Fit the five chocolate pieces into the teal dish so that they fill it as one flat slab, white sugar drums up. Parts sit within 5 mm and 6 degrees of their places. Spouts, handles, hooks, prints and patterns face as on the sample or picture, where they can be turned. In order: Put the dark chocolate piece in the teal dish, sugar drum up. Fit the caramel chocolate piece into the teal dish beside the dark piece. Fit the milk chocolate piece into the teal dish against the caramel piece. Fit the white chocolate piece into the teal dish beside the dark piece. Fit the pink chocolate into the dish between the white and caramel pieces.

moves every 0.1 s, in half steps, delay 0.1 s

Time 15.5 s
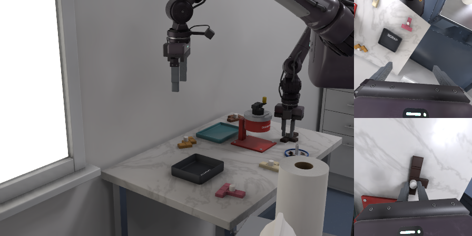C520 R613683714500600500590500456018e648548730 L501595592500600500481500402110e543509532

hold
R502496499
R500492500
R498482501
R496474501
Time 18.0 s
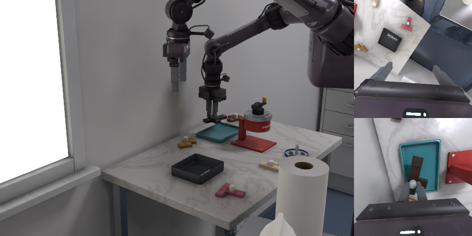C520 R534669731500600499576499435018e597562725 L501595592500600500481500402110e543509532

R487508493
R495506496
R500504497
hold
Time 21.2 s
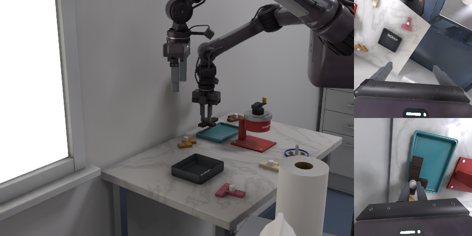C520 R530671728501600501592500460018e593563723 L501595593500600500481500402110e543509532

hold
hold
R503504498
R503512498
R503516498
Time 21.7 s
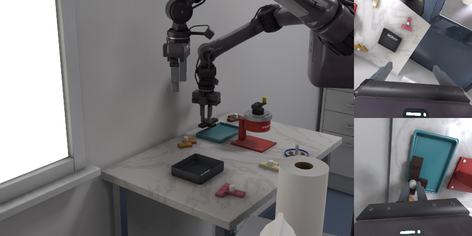C520 R530673728501600501592500460018e593564723 L501595593500600500481500402110e543509532

R502518499
R502520499
R502520496e483508488
R502516496501498502500
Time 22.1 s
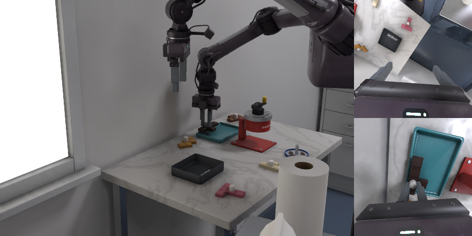C520 R530678728501600501592500460018e591566721 L501595593500600500481500402110e543509532

R502512499
R503510498500500500500
R500508497
hold
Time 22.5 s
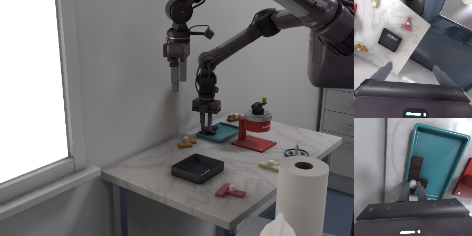C520 R530681728500600501592500461018e590567720 L501595593500600500481500402110e543509532

hold
hold
R503502498500500500510
hold
hold
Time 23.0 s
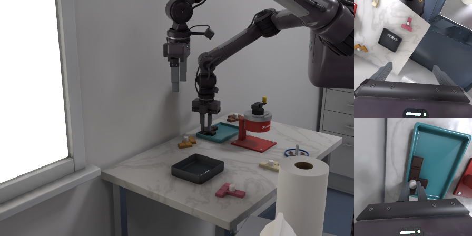C520 R530681728500600501592500461018e590567720 L501595592500600500481500402110e543509532

hold
hold
hold
hold
hold
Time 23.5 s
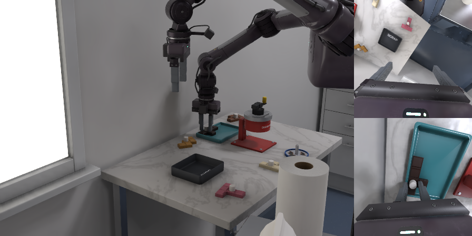C520 R530681728500600501592500461028e590567720 L501595592500600500481500402110e543509532

R502488496
R501474494500500500508
R495464494
R492462486
R480466475500498500500
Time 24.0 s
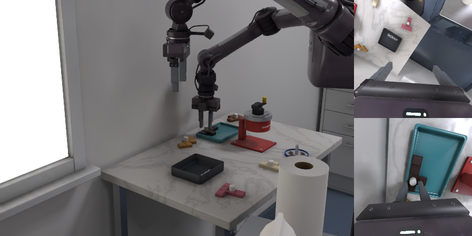C520 R529675726500600501592500461036e591564722 L501595593500600500481500402110e543509532

R469470463500496500500
R458478452500494500500
R451486442500494500500
R448494439500494500500
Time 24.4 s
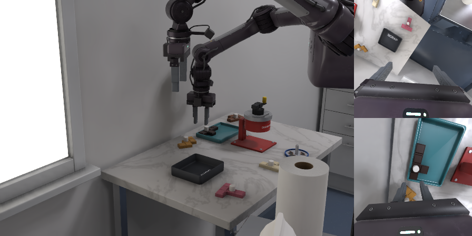C520 R521671718500600500593500464036e584564718 L501595592500600500481500402110e543509532

R451502442500494500500
R458508452500496500500
R469510463500496500500
R482510476
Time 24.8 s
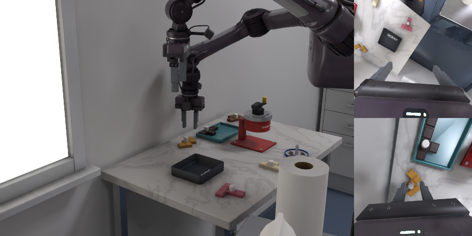C520 R510672706501600500595500468036e575567709 L501595592500600500481500402110e543509532

R492510486
R498508491
R501504494
hold
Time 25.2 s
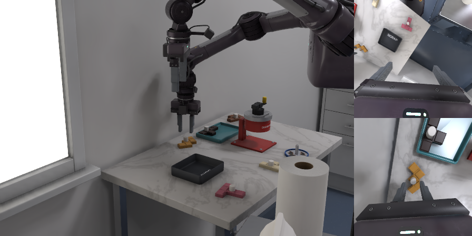C520 R508674704500600500595500468036e573568706 L501595592500600500481500402110e543509532

hold
hold
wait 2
R503506498
R503516498
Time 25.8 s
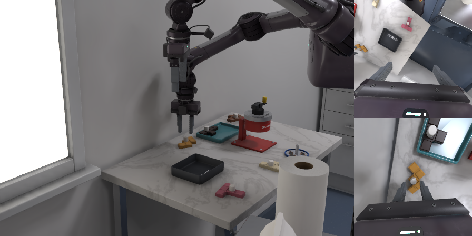C520 R508675704500600500595500468036e573569706 L501595592500600500481500402110e543509532

R505526496
R503530498501498502479
R503526498
R503516498
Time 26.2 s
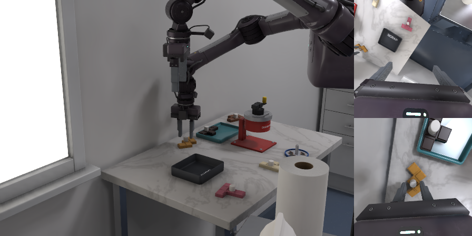C520 R508681704500600500595500469036e572572703 L501595592500600500481500402110e543509532

R505508496
hold
hold
hold
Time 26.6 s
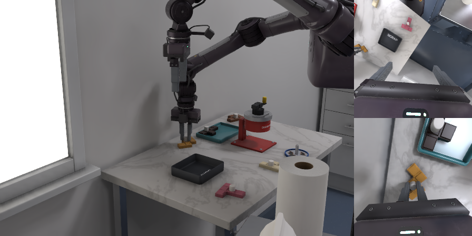C520 R508683704500600501595500469018e572573702 L501595592500600500481500402110e543509532

hold
R503498498
R503494498
R504484499500502500500
R508472501500504500500
R518462507500508500500e509474521
R524454512500512500500
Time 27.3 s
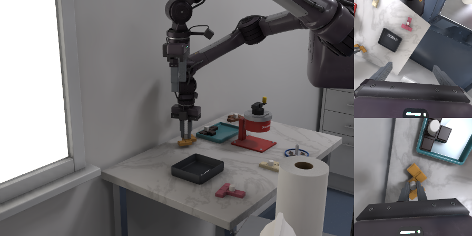C520 R509678705500600501594500466018e574569707 L501595592500600500481500402110e543509532

R535454519500518500500
R542460525500526500500
R552468531500532500500
R556476533500534500500
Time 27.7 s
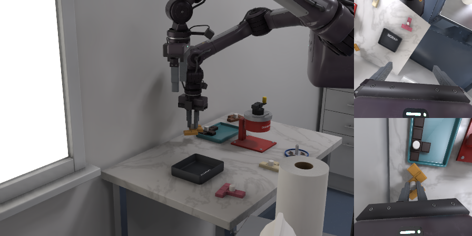C520 R518669711500600501586501449018e584564717 L501595592500600500481500402110e543509532

R560484535499536498500
R558490536498536501500
R561494536500536500500
R562496538500538500500
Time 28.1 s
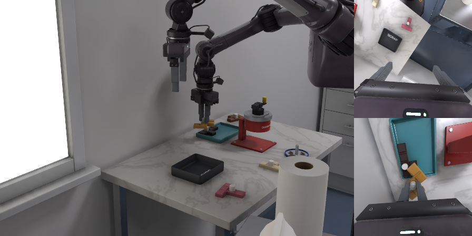C520 R531667720500600500568500427018e596563725 L501595593500600500481500402110e543509532

R561496536500538500500
R561498536500536500500
R558500536500534500500
R557504535500534500500
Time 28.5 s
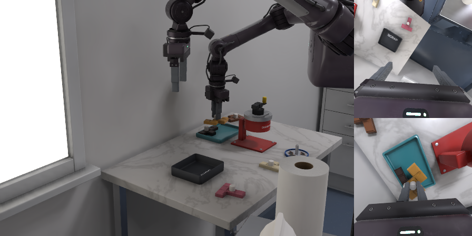C520 R544667729500600500545500411018e609561729 L501595593500600500481500402110e543509532

R552506531500530500500
R548510526500524500500
R536510520500516500500
R524512512500510500500
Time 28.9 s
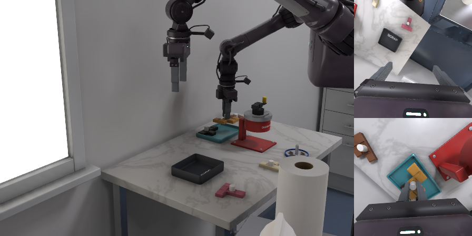C520 R553670735500600500527500404018e616560731 L501595593500600500481500402110e543509532

R514510505500506500500
R507508502
hold
R502500496
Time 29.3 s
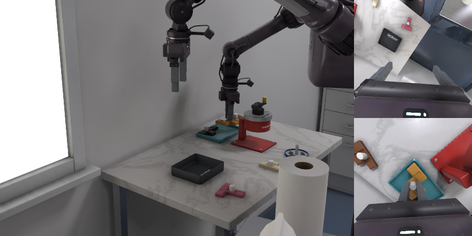C520 R555672737500600500525500403018e617561731 L501595592500600500481500402110e543509532

hold
hold
R502498499
hold
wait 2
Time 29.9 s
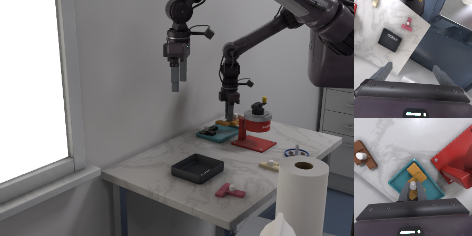C520 R555672736500600500525500403018e617561731 L501595593500600500481500402110e543509532

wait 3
R502504499500502500500
R502514499
R500520497
R500522497
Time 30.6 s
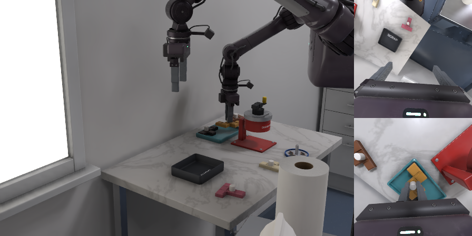C520 R555675737500600500524500403018e615562731 L501595593500600500481500402110e543509532

R503520498
R503516498
R503512498
R502510496
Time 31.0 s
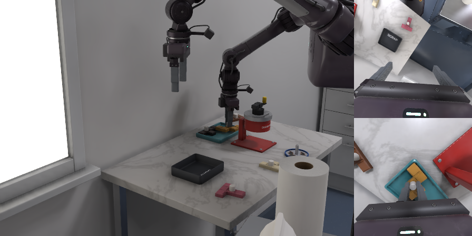C520 R555680737500600500524500403018e614564730 L501595593500600500481500402110e543509532

R500504497
hold
hold
R502498499500500500510
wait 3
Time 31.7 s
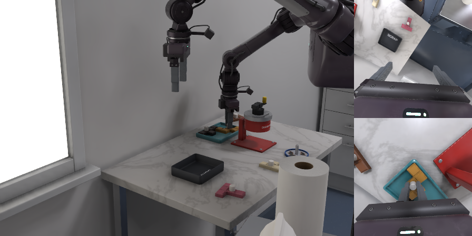C520 R555681736500600500524500403018e613565730 L501595592500600500481500402110e543509532

hold
hold
hold
hold
R503486498e491492502
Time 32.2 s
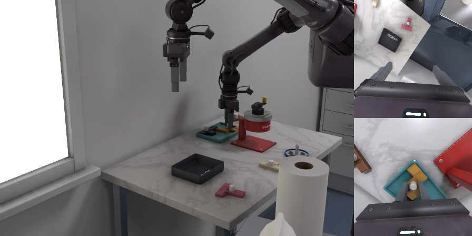C520 R555681737500600500524500403028e613565730 L501595593500600500481500402110e543509532

R503474498500500500508
R504466502
R505466506
R509468518500502500500
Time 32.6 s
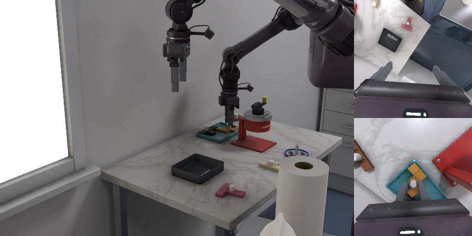C520 R555675737500600500524500403028e616561731 L501595592500600500481500402110e543509532

R514474532500504500500
R519482551500506500500
R523488566500508500500
R527492578500510500500
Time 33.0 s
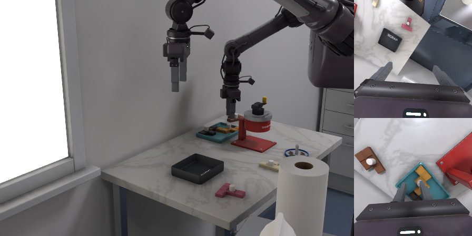C520 R558671747500600500520500402036e619559732 L501595592500600500481500402110e543509532

R531496582502510499500
R529500581502512499500
R526504576501512502500
R523508563501508502500
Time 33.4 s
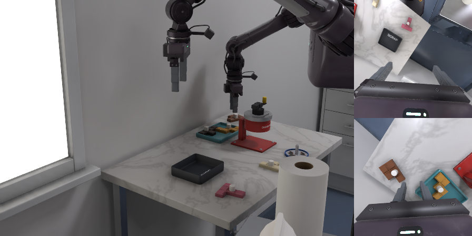C520 R564671765500600500512500401036e616561731 L501595593500600500481500402110e543509532

R521510550500506500500
R513510533
R508508517503502500500
R505506506503502500500
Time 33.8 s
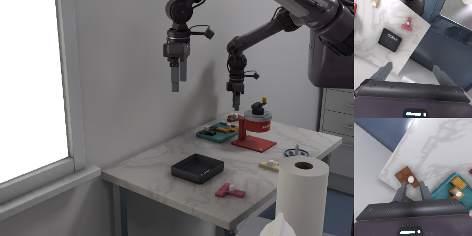C520 R567673776500600500508500400036e612564730 L501595593500600500481500402110e543509532

R503502500
R503500498
hold
hold
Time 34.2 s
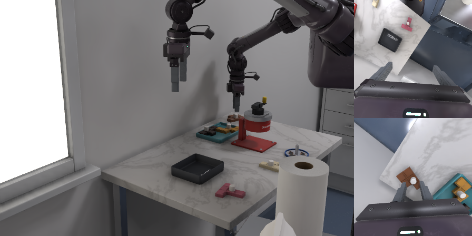C520 R567675776500600500507500400036e612565729 L501595592500600500481500402110e543509532

hold
hold
R502506496
R502516496
R502524496
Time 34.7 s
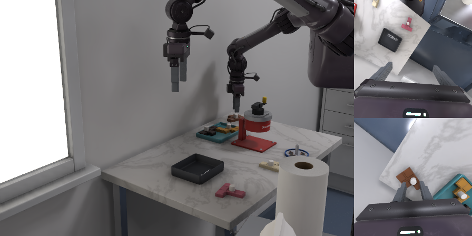C520 R567677776500600500507500400036e610566729 L501595592500600500481500402110e543509532

R502528496500500500479
R503524498
R502518496
R502508496
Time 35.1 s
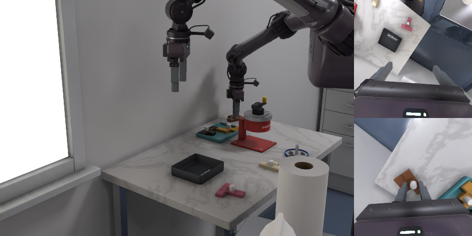C520 R567682776500600500507500400018e607571727 L501595593500600500481500402110e543509532

hold
hold
hold
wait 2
R503492498
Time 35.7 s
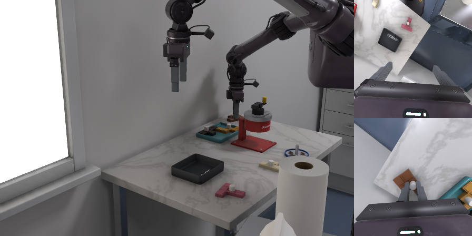C520 R567682776500600500507500400018e606571726 L501595592500600500481500402110e543509532

R502484496500498500500
R502476496500496500500
R504474495500492500500
R501472492500488500500
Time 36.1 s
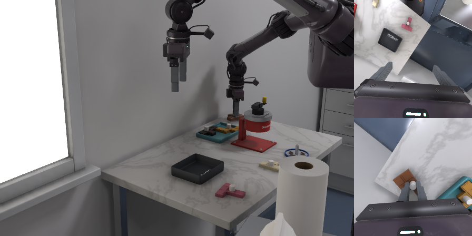C520 R567679777500600500510500400018e609568728 L501595593500600500481500402110e543509532

R501472492500482500500
R500474490501476502500
R499476488500472500500e502482503
R497476487500468500500e496482505
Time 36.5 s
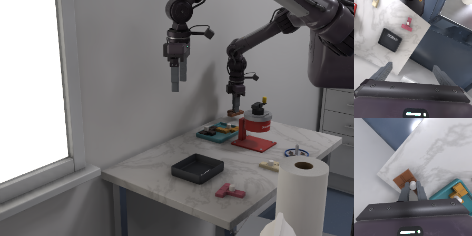C520 R567674775500600500525500403018e612563730 L501595592500600500481500402110e543509532

R495478484500466500500
R497480482500464500500
R495482481500462500500
R494484479500462500500
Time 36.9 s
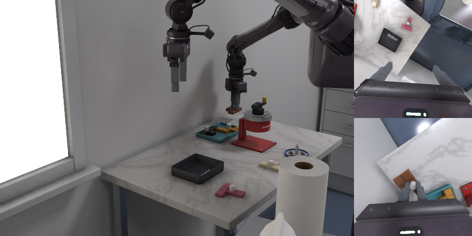C520 R565670772500600500550500413018e614560731 L501595593500600500481500402110e543509532

R493484478500464500500
R493488478500464500500
R490490477500462500500
R493492478500462500500
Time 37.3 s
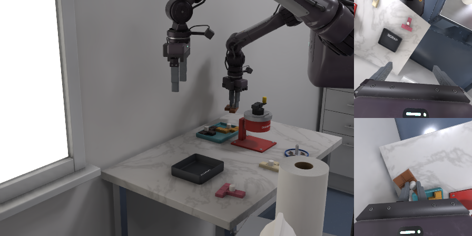C520 R563668768500600500573500431018e616558731 L501595593500600500481500402110e543509532

R493492475500464500500
R493494475500464500500
R492496476501464502500
R492496476501464502500
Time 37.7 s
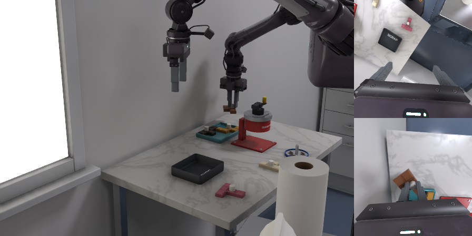C520 R561667763500600500589500455018e617557732 L501595593500600500481500402110e543509532

R492496476500462500500
R492496476500462500500
R490498475500464500500
R492498476500464500500
